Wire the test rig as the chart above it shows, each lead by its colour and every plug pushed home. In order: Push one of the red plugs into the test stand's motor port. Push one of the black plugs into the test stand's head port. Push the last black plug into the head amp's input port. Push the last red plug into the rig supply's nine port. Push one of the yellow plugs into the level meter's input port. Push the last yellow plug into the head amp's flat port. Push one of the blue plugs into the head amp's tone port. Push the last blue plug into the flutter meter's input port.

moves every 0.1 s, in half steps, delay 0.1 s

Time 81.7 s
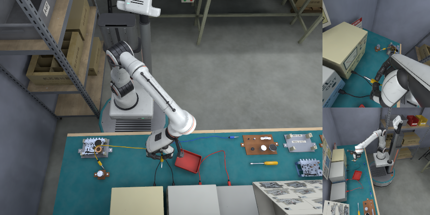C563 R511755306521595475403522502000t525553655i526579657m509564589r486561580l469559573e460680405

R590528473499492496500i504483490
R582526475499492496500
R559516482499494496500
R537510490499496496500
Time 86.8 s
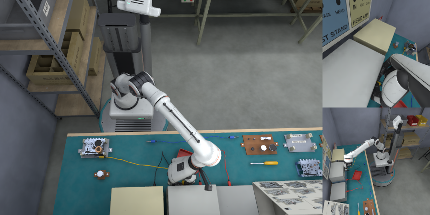C563 R534762277525594477403524496000t522553655i526579657m509564589r486562579l469560572e483698376

R497494511t501498500i500502500l500500499
R496482532t500498500i499503500l500500499
R496466553t500497500i500503500
R496454569t500492499i499509499m500498506r500497504l500500503
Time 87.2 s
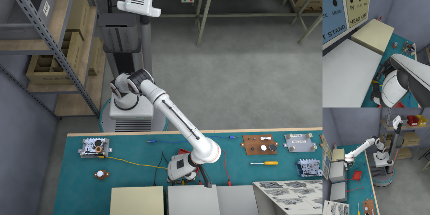C563 R534760281525594477403524495001t523550655i525582658m509564589r486562579l468560571e482696379

R496456576t501494500m500497510r500498504l502497507
R496466561m500497511r500497509l502497509
R498480538i500501500m500500509r500499506l501498504
R498492517t501500500m500501506r500499503l500500502
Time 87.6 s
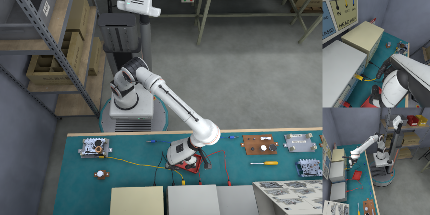C563 R533752295525594476403525495010t523544655i525590657m509561600r486558586l469557579e476688389

R498496507m500500503r500500503l500500502
Rm500500502
Rr500500503l501500502
R496500501r500500503l501500502
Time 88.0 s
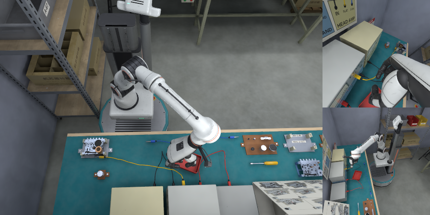C563 R533751296525594477403524495010t524544655i525590657m509561604r486558590l469556582e476688390

R485500506502508499500
R470498510502516499500r500499502l500499502
R452498515504526499500r500499502
R441502520506534498500r500499501l501499501
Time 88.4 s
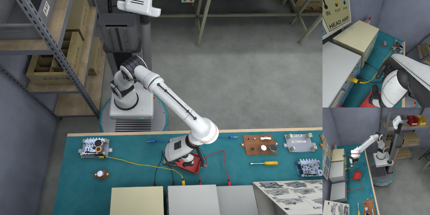C563 R529751298523594476403525503010t524544655i525590657m509561605r486558593l469556584e475687391

R436504522506538498500
R436504522504538501500
R437506519504538501500
R436508518506538500500
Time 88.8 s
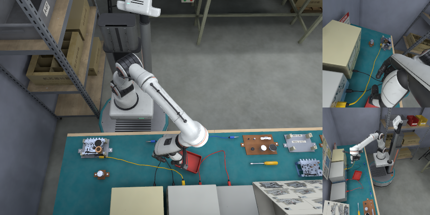C563 R515752302517595473408525531010t524544655i525590657m509561605r486557594l470555584e470685392

R436510518507538502500
R436510516507538502500
R438514515507538502500
R437514513507536504500
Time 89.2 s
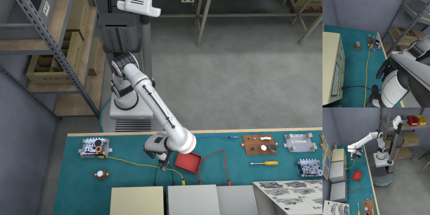C563 R501755305509596473421524557010t524544655i525590657m509561605r486557594l470555584e466684392

R437516513507536504500
R437518511505538505500
R436520509505538505500
R438520509507536504500
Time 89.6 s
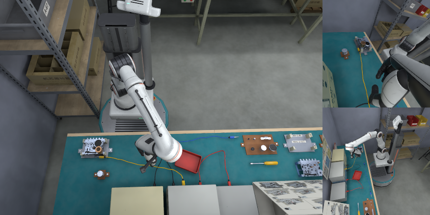C563 R487759308499597476440519578010t524544655i525590657m509561605r486557594l470555584e462684391

R438520509508536506500
R438522509508538506500
R440524508506536507500
R440528508506536507500
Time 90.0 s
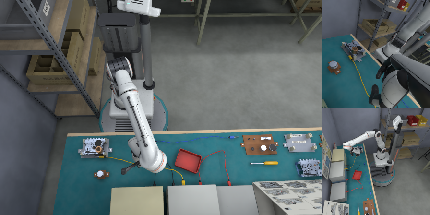C563 R475763309491598482461513591010t524544655i525590657m509561605r486557594l470555584e459685388

R446532507508536506500
R447534504508536506500
R451538503508536506500
R455542504508536506500
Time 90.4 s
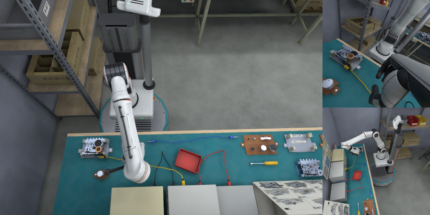C563 R462770311482598491487507599010t524544655i525590657m509561605r486557594l470555584e456686382

R459544503508534508500
R465540501506528507500
R475530501504520505500
R484518502503512503500
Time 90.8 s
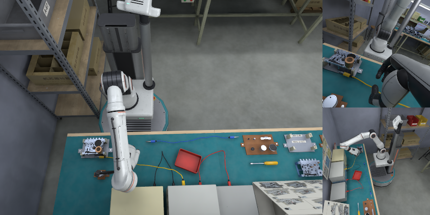C563 R453780311476597503514501599010t524544655i525590657m509561605r486557594l470555584e454690375

R492506502500506500500
hold
hold
hold
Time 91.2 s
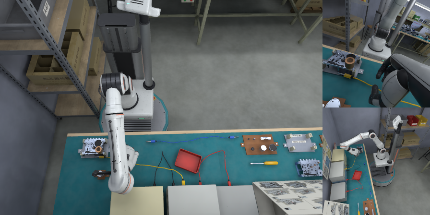C563 R451782312475597505518500598010t524544655i525590657m509561605r486557594l470555584e453691373

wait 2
R485516506500494500500
R470536510500486500500
R466548511501486502500
R472550510501488502500
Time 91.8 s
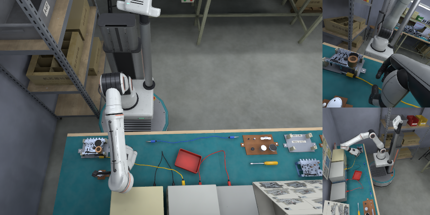C563 R448786312475597504513500599010t524544655i525590657m509561605r486557594l470555584e452691373

R485534506500492500500
R493518504
R499508502
hold
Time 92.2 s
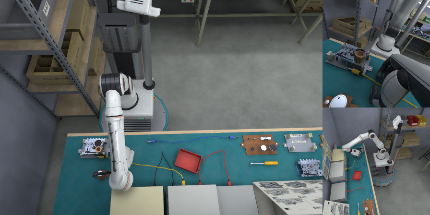C563 R444794314474597502507500600010t524544655i525590657m509561605r486557594l470555584e452691372

hold
Rt500503500i500497500
Rt500505500i500495500
Ri500495500
